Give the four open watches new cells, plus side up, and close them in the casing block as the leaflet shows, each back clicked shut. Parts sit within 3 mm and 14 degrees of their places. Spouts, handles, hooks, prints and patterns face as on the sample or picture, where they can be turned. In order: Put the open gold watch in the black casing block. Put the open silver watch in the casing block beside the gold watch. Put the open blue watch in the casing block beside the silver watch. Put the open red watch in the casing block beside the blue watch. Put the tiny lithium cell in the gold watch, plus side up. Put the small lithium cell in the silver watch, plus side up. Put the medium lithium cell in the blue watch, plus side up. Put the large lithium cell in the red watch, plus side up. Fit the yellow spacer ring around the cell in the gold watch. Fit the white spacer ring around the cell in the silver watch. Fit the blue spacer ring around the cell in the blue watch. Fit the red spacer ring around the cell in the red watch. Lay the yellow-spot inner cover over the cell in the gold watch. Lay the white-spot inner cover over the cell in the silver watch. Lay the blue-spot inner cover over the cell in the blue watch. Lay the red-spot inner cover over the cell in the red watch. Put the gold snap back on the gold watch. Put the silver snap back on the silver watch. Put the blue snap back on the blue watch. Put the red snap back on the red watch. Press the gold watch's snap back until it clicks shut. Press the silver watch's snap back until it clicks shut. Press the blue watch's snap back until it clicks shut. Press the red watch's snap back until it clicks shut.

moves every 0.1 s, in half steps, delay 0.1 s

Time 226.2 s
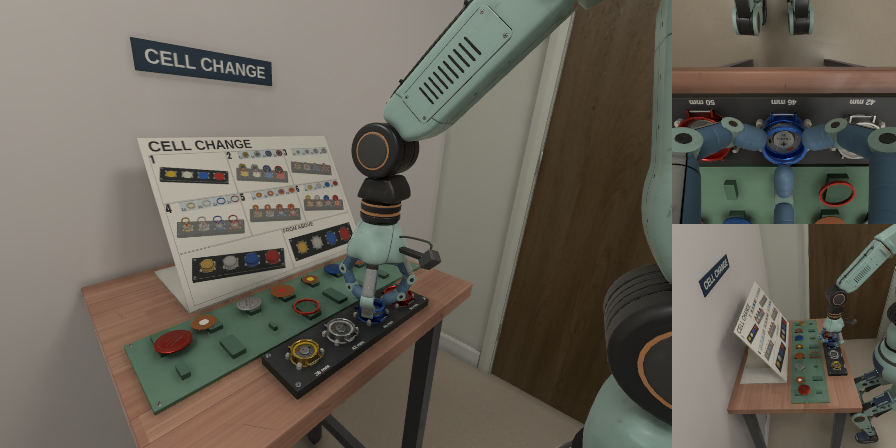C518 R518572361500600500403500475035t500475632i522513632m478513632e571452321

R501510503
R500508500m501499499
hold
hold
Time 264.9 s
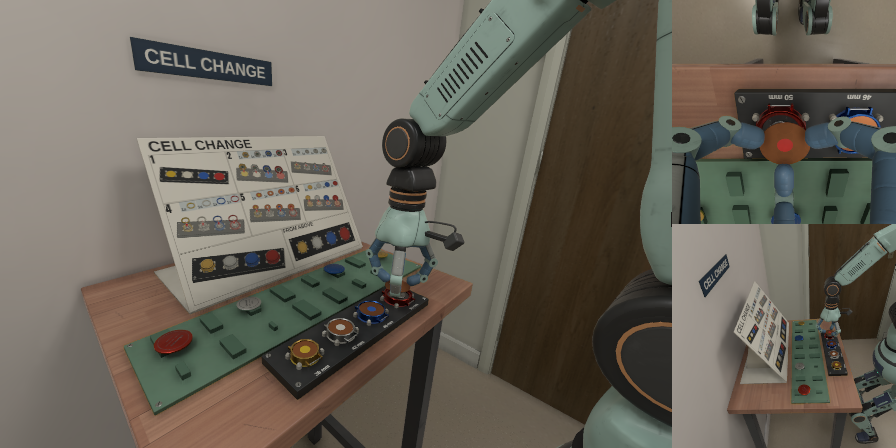C518 R531571374499600499403499475038t500473632i525514632m479512633e571452320

hold
hold
hold
R499504502
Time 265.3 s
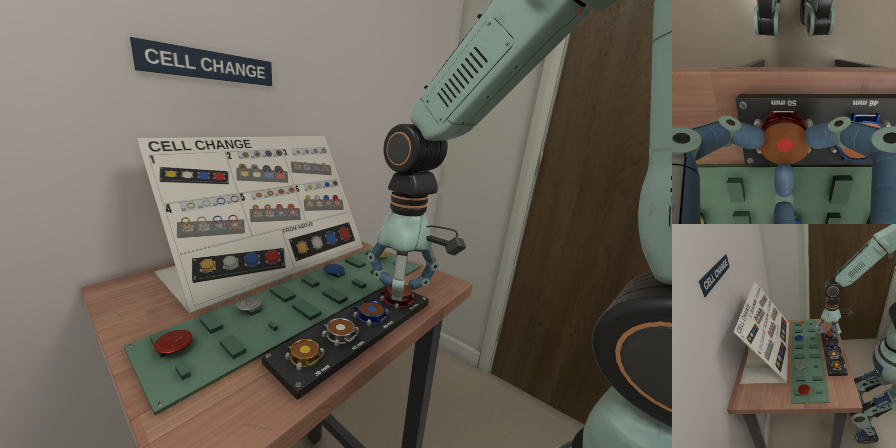C518 R532572374500600500403500475038t500473632i525514632m479512633e570452321

R498508503
R498508503
R499506502
R500504500
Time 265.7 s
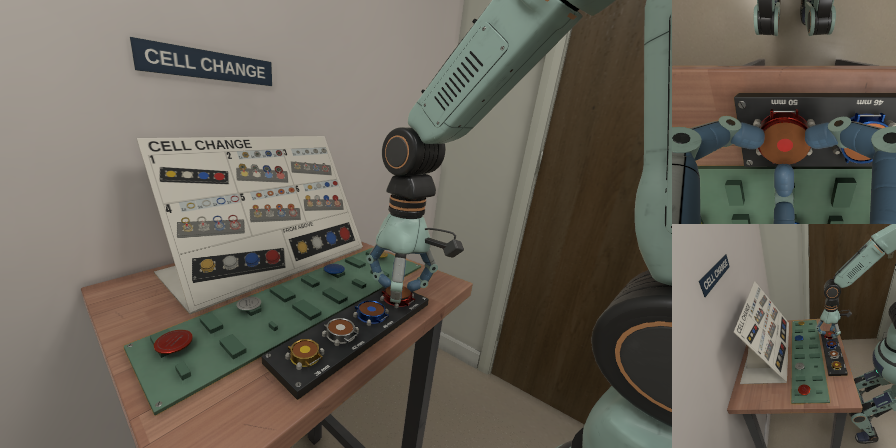C518 R531574375500600500403500475038t500473632i525514632m479512633e569453322

hold
hold
R502500501
hold
hold
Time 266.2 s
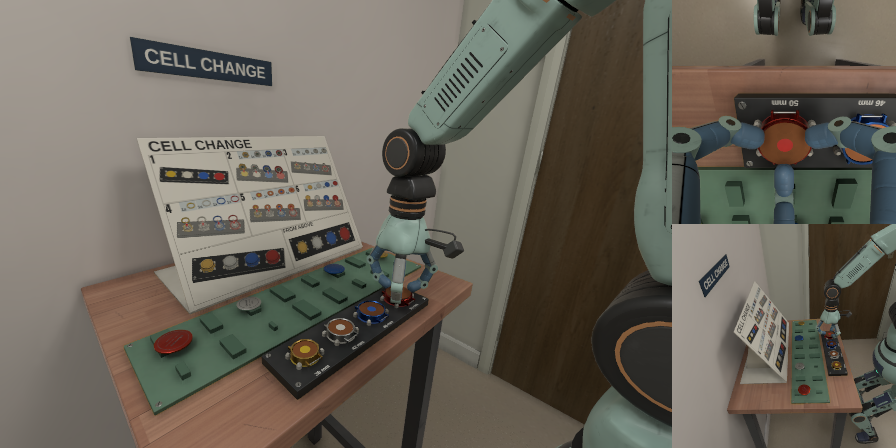C518 R531574375500600500403500475038t500473632i525514632m479512633e569453322

hold
Rt500501500i499499500m501499499
Rt500501500i499500500m501500500
Rt500498500i502501500m498501500
Rt500495500i504502502m496502500
Ri504502502
hold
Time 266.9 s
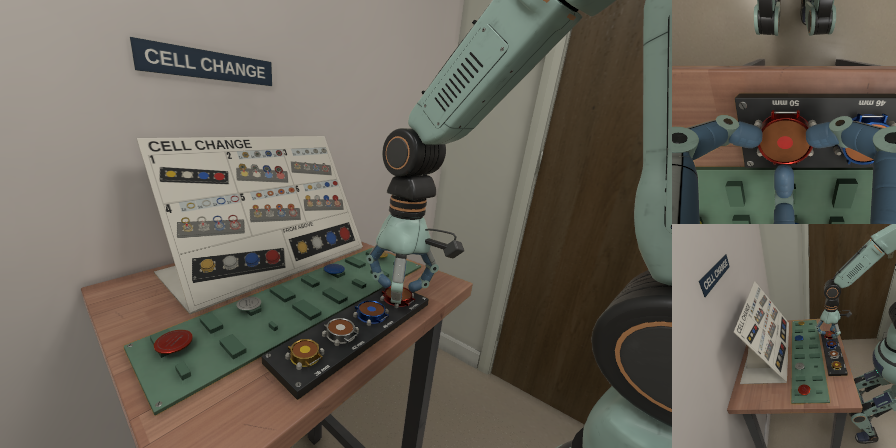C518 R531574375500600500403500475042t500470633i526515633m477514633e569453322

Ri504502502
Ri504502502
R501496498i504503502
R501486498i504503502
R500484500i500500499m498501500
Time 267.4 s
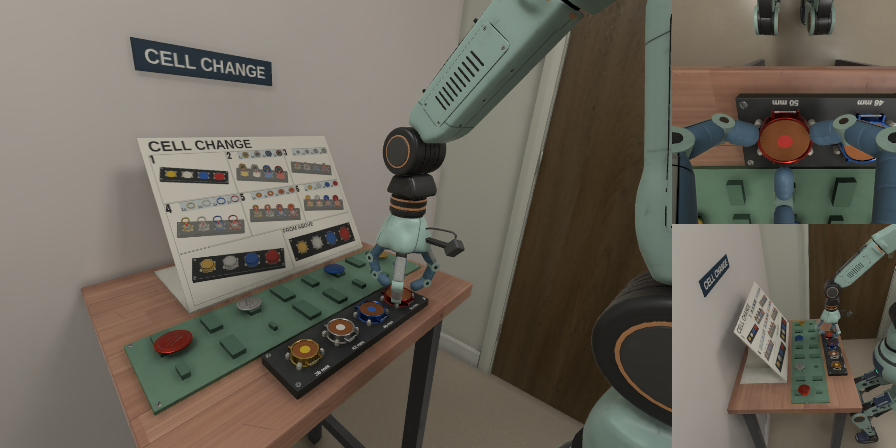C518 R532573374500600500403500475047t500468633i529517634m475514633e569453322

R500490500i498499498
Rm498501500
hold
hold
R500496504500502500500t500501500i498499499m502499499
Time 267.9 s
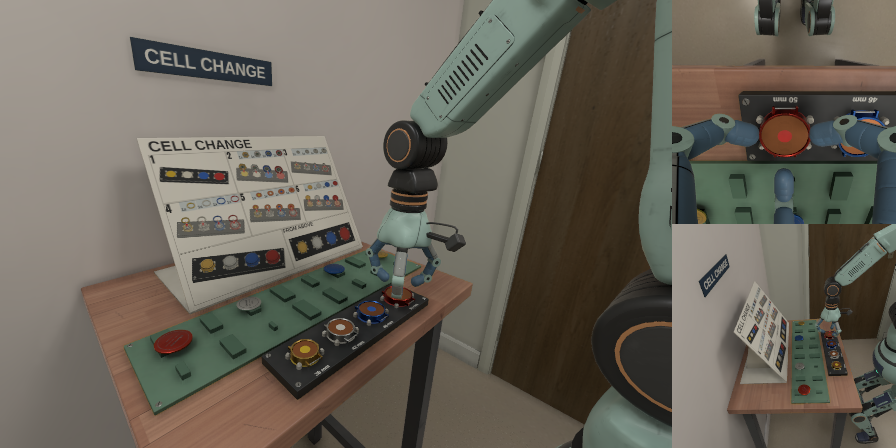C518 R532571374500600500403500475048t500468633i528516633m473516633e571452320

R499492513500506500500t500502500i497498499m504498499
R498486543500514500500t500500501i499499500m501499500
R497484575500522500500t500501500i498498499m502499499
R496488602500528500500t500503500i498499501m500500501
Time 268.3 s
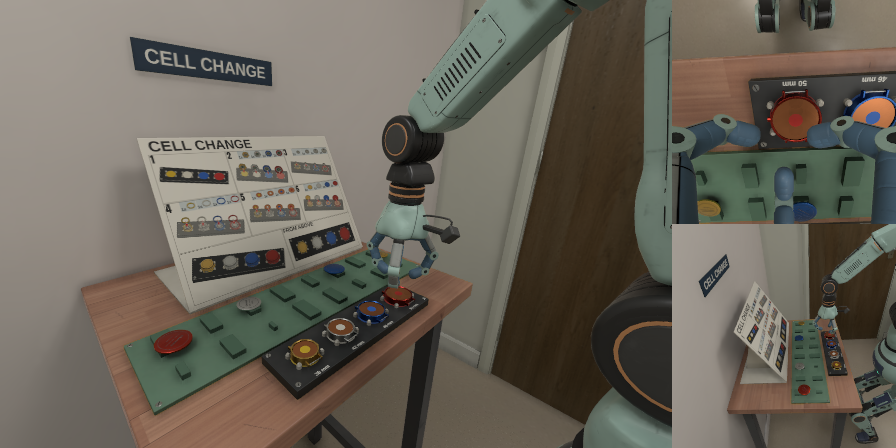C518 R531569381500600500402500482044t500469633i526515632m475514632e569453322

R497494619500534500500t500501500i498499500m502499500
R497496628500536500500t500500499i498499499m502499499
R497498628503534499500t500501500i499500500m500500501
R497510612503532499500i500500501m499500501
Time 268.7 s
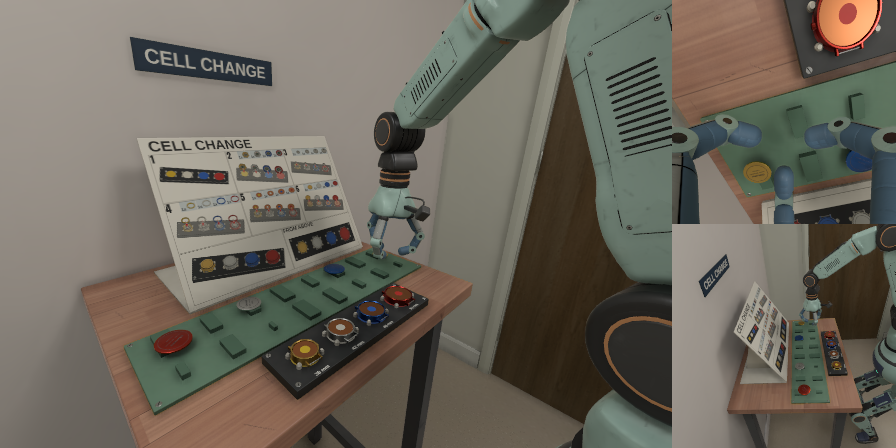C518 R530567406500600499400500507041t500470632i524514632m477513632e562458337

R497526591502528501500
R498536555502520501500
R499536525503514499500
R499522506
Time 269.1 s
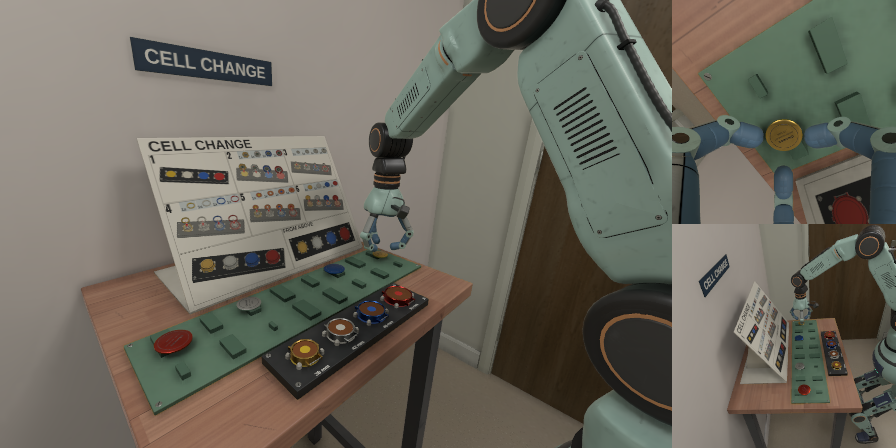C518 R530573423500600499403500525040t500472633i524514633m476514633e557466353

hold
hold
hold
R500506500
R500512500
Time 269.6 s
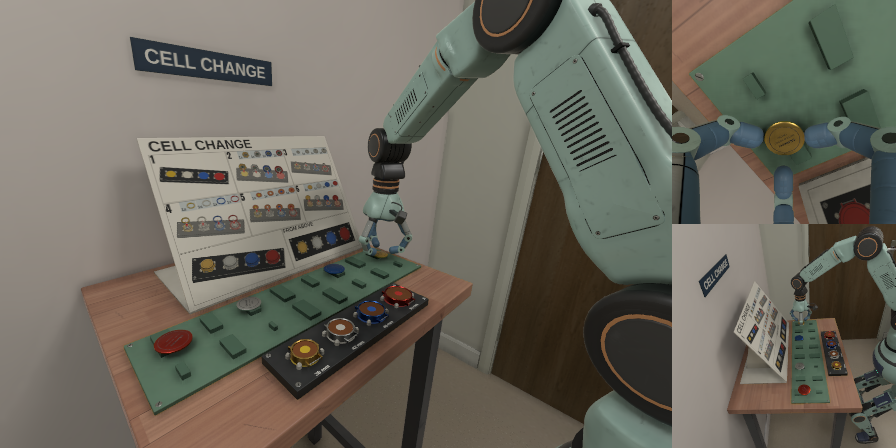C518 R530575423500600500404500527040t500472633i524514633m476514633e557467354

R501512498
R501508498
R500504500
hold
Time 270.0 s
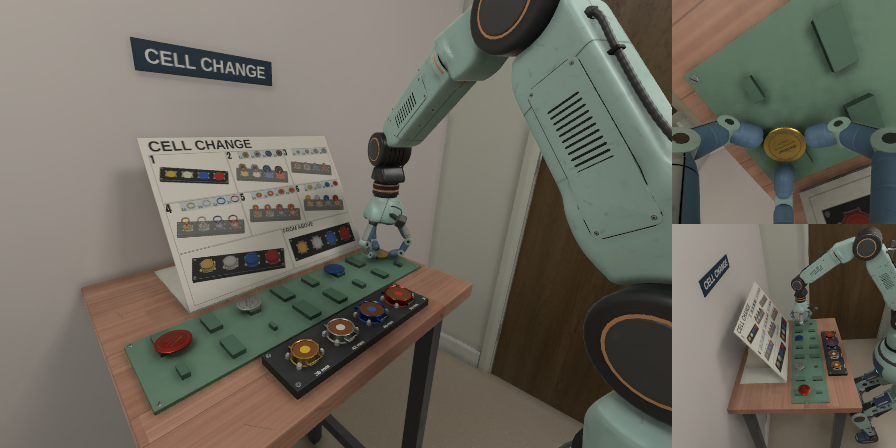C518 R530577423500600500404500526040t500472633i524514633m476514633e556467355

hold
hold
Rt500505500i495497500m505498500
hold
Rt500505500i495497500m505498500
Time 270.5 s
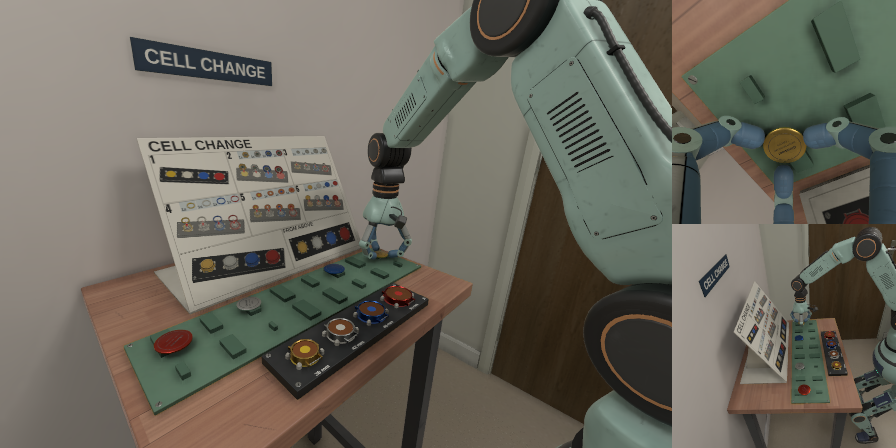C518 R530577423500600500404500526036t500474633i522513633m478513633e556467355

Rt500501500m505497500
Rt500500499i497498498m502498498
Rt500502497i495497496m504497496
R500500500t500502498i496498497m503498497
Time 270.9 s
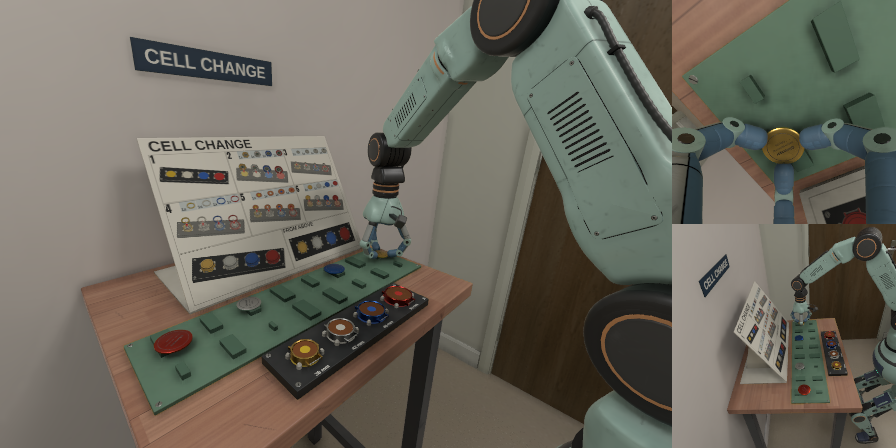C518 R530577423500600500404500526031t500475633i520511633m480511633e556467355

R500494500t500502499i497499499m502499499
R498480496i498498499
R496462491
R486458469
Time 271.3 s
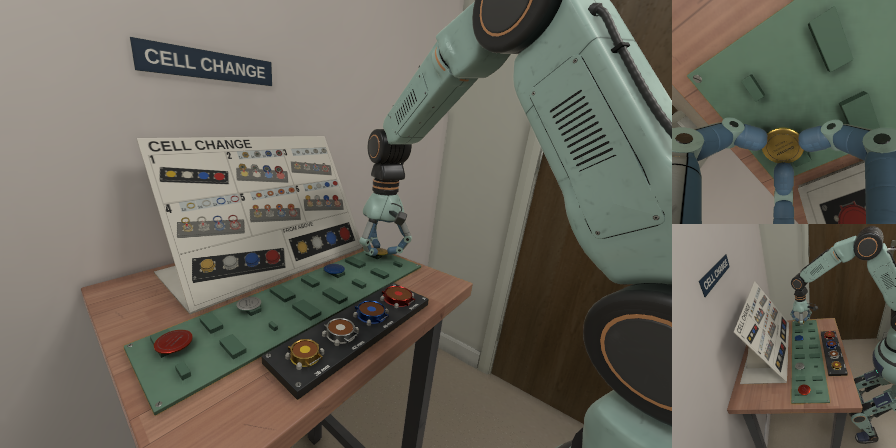C518 R530574423500600500404500526030t500475632i520511632m481511632e556466354

R472466437
R460480407
R454488389
R451494383t500502499
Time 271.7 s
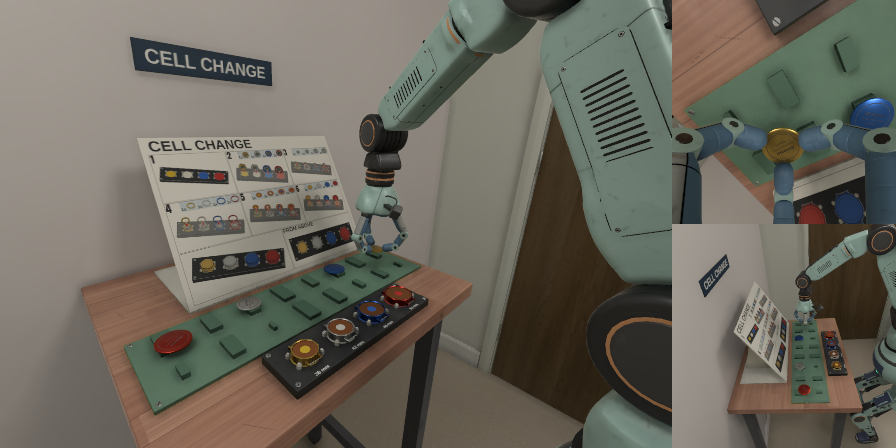C518 R523568407500600501404500526030t500475632i520511632m481511632e558461343

R448496379497500501500i497497499m502498499
R447494381i497497498
R447494378
R448494379
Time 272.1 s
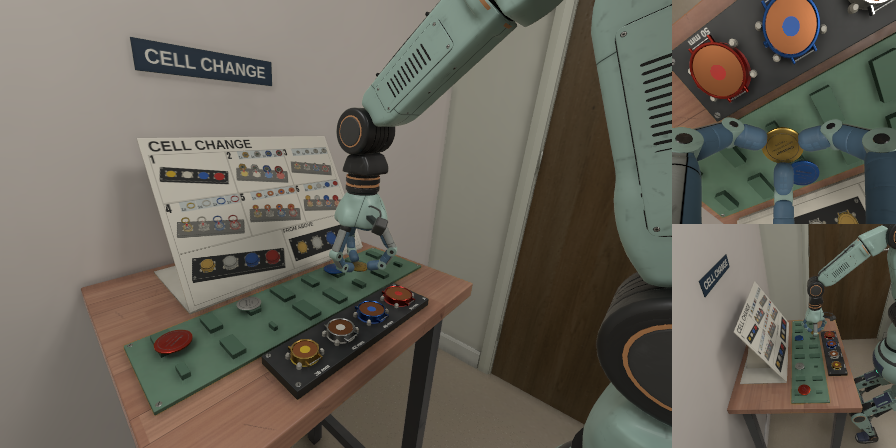C518 R512567382501600501404500526030t500475632i519511632m481511632e562456330

R447496378t500503498
R447496378
R447496378
R453502391
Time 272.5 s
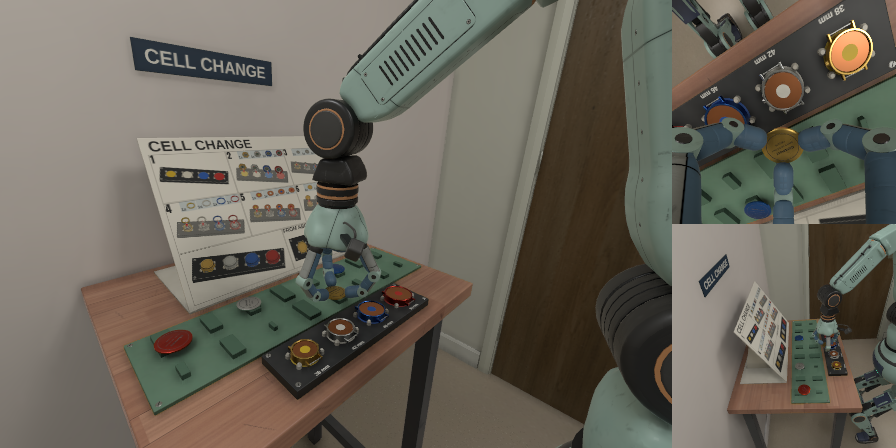C518 R501566355501600501404500526030t500475632i519511632m481511632e565454324

R458514406
R470528433
R481536461
R491530483
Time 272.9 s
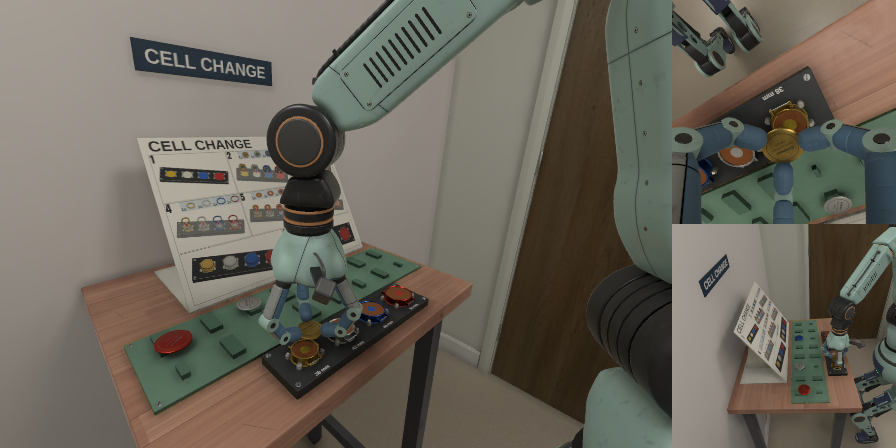C518 R493569338501600501404500526030t500475632i519511632m481511632e562454324

Ri498496498
hold
hold
R499504502
